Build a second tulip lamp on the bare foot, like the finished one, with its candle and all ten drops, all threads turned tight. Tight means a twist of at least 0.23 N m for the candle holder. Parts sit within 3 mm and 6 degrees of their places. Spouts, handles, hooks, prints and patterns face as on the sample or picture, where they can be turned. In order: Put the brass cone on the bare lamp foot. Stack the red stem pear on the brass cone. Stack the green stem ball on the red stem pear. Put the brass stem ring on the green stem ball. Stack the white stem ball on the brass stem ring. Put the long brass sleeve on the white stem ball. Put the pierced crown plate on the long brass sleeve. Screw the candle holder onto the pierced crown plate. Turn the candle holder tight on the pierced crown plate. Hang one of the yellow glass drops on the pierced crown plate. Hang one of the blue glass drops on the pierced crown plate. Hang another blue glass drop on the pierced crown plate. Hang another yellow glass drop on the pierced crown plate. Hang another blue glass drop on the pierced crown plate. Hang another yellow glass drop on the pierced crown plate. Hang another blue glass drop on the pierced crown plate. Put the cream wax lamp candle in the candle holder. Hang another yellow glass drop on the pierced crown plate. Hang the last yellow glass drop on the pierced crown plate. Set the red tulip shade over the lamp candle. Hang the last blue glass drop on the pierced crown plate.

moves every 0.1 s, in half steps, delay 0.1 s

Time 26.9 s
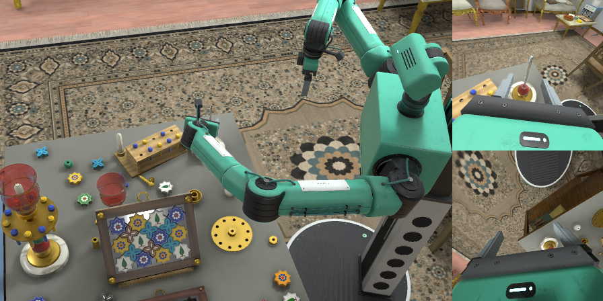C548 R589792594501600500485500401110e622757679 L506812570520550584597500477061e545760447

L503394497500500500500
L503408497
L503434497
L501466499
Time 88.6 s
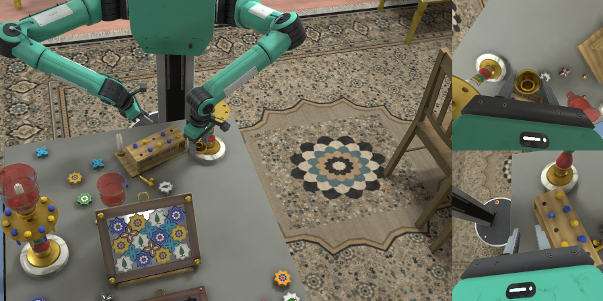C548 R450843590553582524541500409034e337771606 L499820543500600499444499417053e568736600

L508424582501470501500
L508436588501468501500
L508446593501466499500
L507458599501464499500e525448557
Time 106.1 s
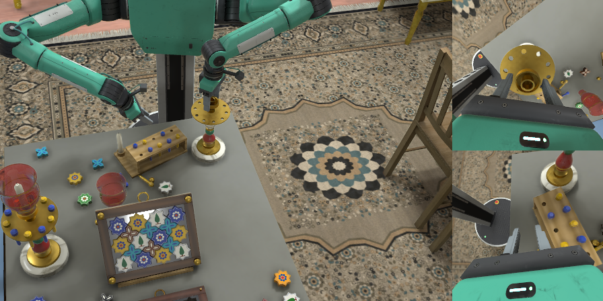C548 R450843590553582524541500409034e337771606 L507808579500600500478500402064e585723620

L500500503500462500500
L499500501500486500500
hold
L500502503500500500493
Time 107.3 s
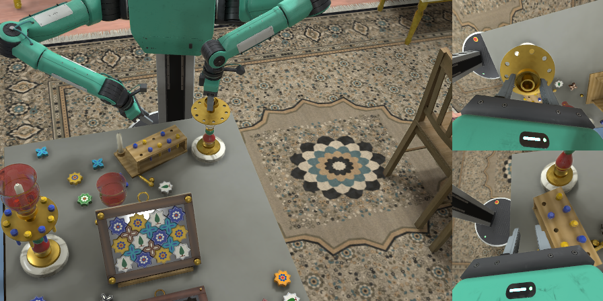C548 R450843590553582524541500409034e337771606 L507808579500600500481500402052e585723620

L500504503500566500500e507514493
L499504501500592500500
L499504501499604499500
L499504501499606499500
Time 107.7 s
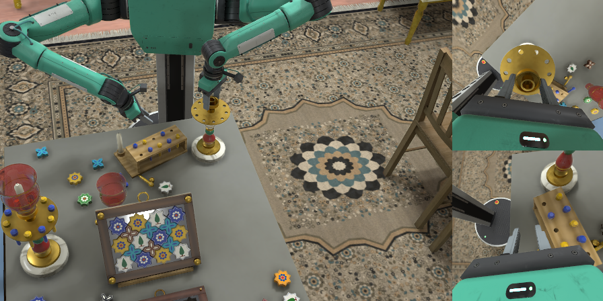C548 R450843590552582524541500409034e337771606 L507808579500600500431500428052e588728618

L499504501499608499500e510528490
L499504501499608499500
L499504501499608499500
L499504501499606499500e507524490
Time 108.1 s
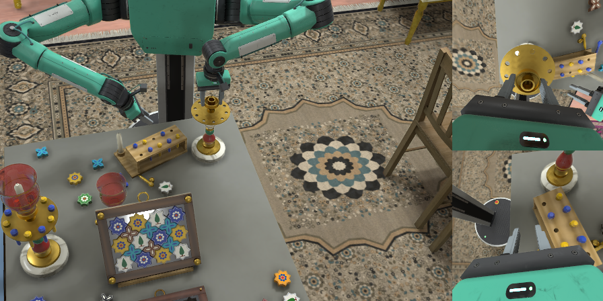C548 R450843590552582524541500409034e337772606 L508808579499600500400499498052e591734616

L499504501499608499500
L499502501499606499500
L499502501499608499500e503520492
L497502503497606497500
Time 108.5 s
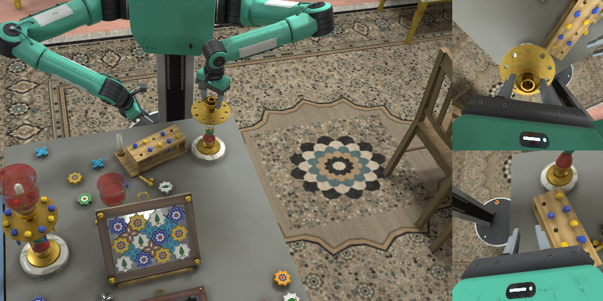C548 R451843590552582524541500409034e337771606 L508808579499600501436499577052e592739615

L497502503497608497500
L497502503497606497500e500516492
L497502503497604497500
L497502503497604497500e499512493
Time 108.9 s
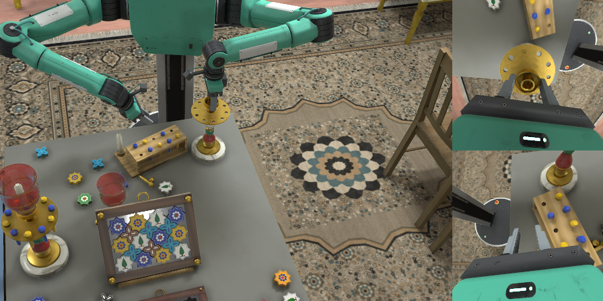C548 R451843590552582524541500409034e337771606 L508808579499600501499499600052e593744613

L497502503499606499500
L497502503497608500500
L497502503497606500500e500514494
L497502503497606500500
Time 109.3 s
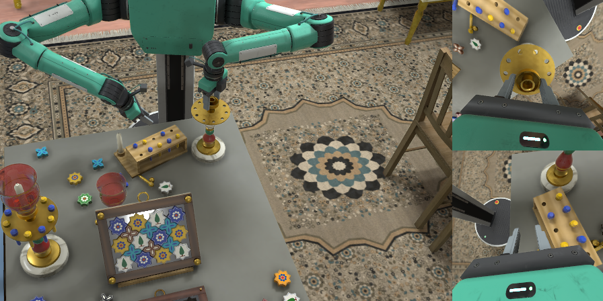C548 R451843590552582524541500409034e337771606 L508808579500600501577499564052e594748612

L497502503497606500500
L497502503497606500500e501514496
L497502503497604500500
L497502503497606500500
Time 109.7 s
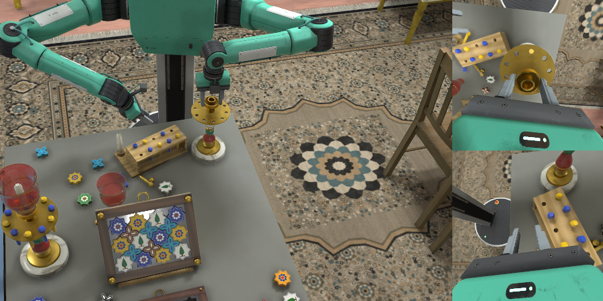C548 R450843590552582524541500409034e337771606 L508808579500600501600500500052e594752611

L497502503497604500500e503514497
L497502503499602501500
L497502503499588501500
L497502503500572500500e500506497
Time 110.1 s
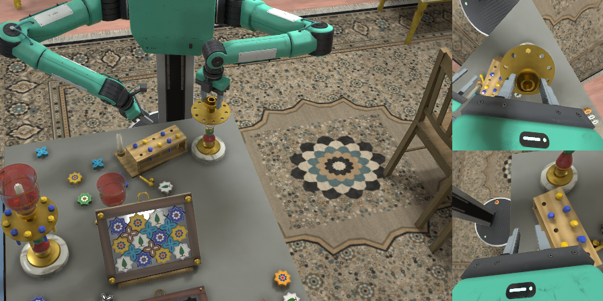C548 R450843590552582524541500409034e337771606 L508808579500600500575500433052e595756610

L497502503500540500500
L497502503500514500500
hold
hold
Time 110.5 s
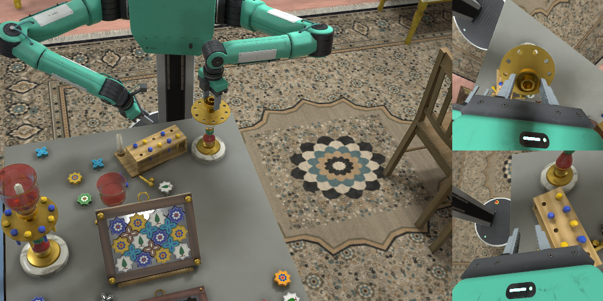C548 R451843590552582524541500409034e337771606 L508808579500600500561500421052e595756610

L499502504500500500511
hold
hold
L499500501
L499500501499490501500
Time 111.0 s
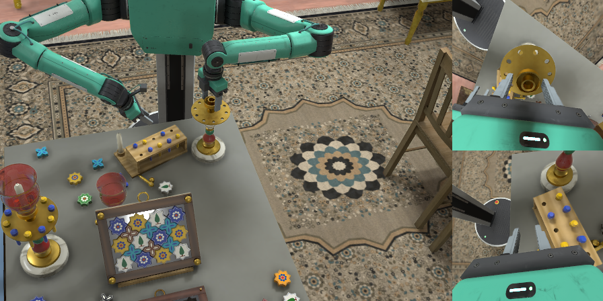C548 R450843590553582524541500409034e337771606 L507808579500600500561500421063e595756610

L499500501499476501500
L500500503500450500500
L500502503500420500500e497484503
L499502501500402500500
